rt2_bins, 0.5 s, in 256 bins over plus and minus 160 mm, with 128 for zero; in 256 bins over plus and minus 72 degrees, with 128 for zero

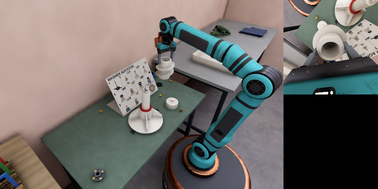R 472 -111 383, 0 0 -100, 54 84 0, 79. Base. Camera 28 799 921, 44 -63 -64, -82 -57 0

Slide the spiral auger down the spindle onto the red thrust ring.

0 131 231 183 128 128 128 95 128 128 128
